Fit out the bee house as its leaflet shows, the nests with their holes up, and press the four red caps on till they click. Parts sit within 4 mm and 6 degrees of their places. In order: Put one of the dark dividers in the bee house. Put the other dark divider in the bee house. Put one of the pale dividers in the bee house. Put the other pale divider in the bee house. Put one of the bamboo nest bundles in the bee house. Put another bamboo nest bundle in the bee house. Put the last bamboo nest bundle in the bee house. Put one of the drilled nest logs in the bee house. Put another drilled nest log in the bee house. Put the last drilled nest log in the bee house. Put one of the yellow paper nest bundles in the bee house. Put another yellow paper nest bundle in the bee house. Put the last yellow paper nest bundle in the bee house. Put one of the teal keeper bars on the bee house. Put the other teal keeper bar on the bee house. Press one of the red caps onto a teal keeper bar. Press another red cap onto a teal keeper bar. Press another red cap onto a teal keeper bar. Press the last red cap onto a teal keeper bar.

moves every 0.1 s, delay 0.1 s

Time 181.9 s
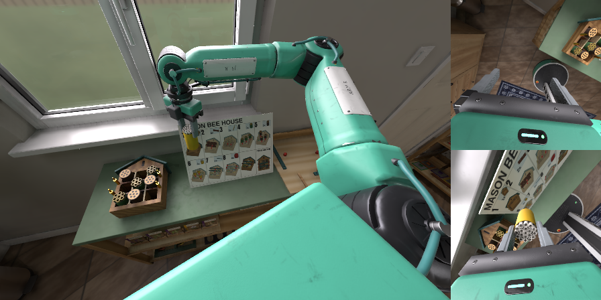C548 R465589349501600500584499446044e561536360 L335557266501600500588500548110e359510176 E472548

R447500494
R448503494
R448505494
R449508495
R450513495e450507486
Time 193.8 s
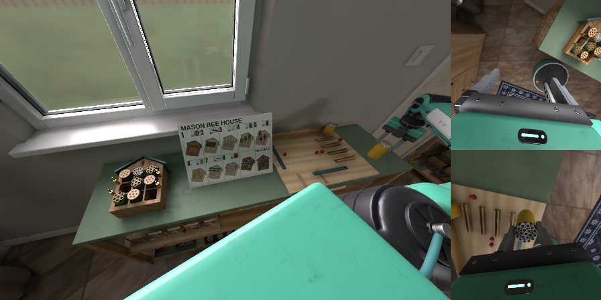C548 R682625370500600501557500418044e649568282 L335557266500600500588500548110e358510177 E472548

R462462494499498501500e502498489
R454473493499498501500e501503488
R449483492500498500500e501505487
R446491492500497500500e501503489
R444495491500497501500e501496493
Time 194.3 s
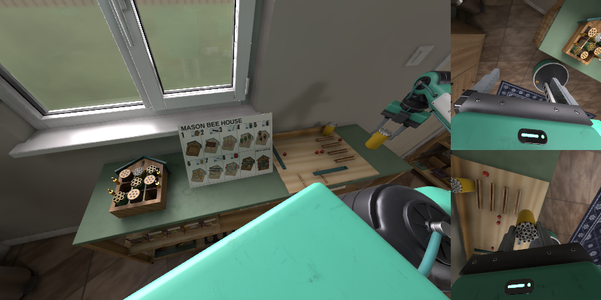C548 R662607367501600501559500419044e651568275 L335557266500600500588500548110e358510177 E472548

R444498491499497501500e502489493
R443499491e501492499
R443500491500498501500e500500501
R444499492500497501500e500500504
R444501491500497501500e499499509
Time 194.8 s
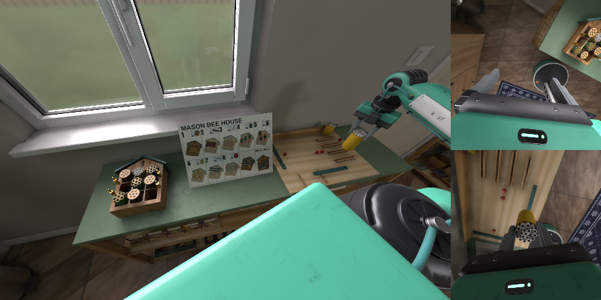C548 R631606363501600500563500422044e651566273 L335557266500600500588500548110e358510177 E472548

R444500491500497501500e498498514
R443500492500497501500e498498517
R444500492499498501500e497498522
R444499491499498501500e496494526
R444500491500497501500e494494529
